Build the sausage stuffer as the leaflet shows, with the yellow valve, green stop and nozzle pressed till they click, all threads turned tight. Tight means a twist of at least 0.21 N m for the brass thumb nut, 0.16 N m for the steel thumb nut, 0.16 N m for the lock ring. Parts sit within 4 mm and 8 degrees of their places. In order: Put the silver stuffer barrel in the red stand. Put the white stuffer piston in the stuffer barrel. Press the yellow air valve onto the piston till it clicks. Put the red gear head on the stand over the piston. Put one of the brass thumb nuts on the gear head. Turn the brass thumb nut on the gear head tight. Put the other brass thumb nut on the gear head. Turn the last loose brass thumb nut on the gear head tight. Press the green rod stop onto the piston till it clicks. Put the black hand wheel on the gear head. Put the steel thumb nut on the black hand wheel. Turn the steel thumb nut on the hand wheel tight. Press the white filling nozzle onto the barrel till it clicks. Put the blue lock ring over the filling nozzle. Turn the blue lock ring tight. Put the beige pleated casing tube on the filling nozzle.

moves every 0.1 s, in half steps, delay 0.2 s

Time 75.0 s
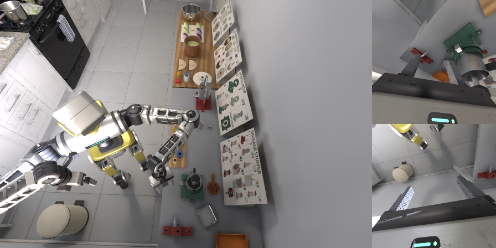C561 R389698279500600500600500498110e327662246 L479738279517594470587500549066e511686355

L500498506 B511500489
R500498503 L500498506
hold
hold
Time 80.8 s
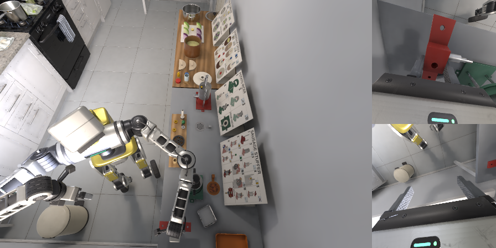C561 R388698269500600500600500490110e324662241 L492761239500600500504500600044e505697308

L461384565
L462386563
L466394559
L469406553
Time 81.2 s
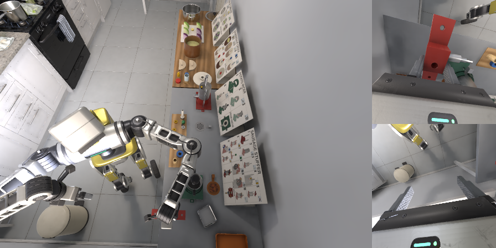C561 R388698269500600500600500490110e324662242 L484738254500600500504500600044e511687319

L476426540e502466521
L482446527
L489470514
hold
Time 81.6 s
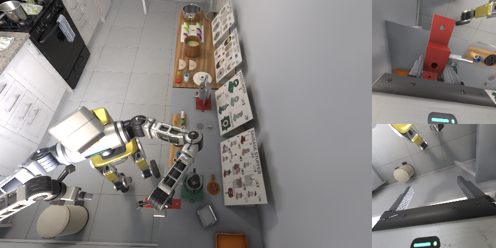C561 R388698269500600500600500491110e324662242 L478720264500600500503500600044e512679326

hold
hold
B497500503
B489500512
B478499525
